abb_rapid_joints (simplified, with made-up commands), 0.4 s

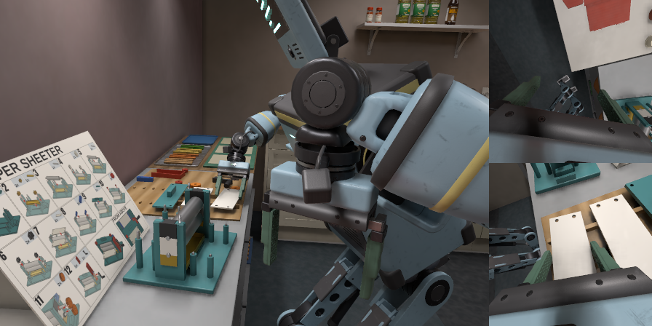R joints 105 116 -109 136 -60 37 -74, 277 -347 39, 31 64 -70, 90 -43 0, 73. L joints 148 89 -91 127 -72 112 -93, 329 418 240, 0 0 -100, 70 -71 -1, 110. Torso joints 377. Base. Camera 506 747 471, -24 -93 -27, -97 24 3
T_ROB_R: MoveAbsJ [105.4,115.6,-109.0,135.9,-59.7,37.5,-74.3], v10, fine, tool0;
T_ROB_R: g_MoveTo 73.4;
T_ROB_L: MoveAbsJ [148.0,89.1,-90.6,127.4,-71.6,112.1,-93.4], v10, fine, tool0;
T_ROB_L: g_MoveTo 110.0;
Set_torso [377.5];
Set_base [0.0,0.0,0.0];

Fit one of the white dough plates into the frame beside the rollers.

T_ROB_R: MoveAbsJ [105.2,116.4,-106.8,136.8,-59.6,38.7,-72.8], v30, fine, tool0;
T_ROB_R: g_MoveTo 68.3;
Set_base [0.0,0.1,0.0];
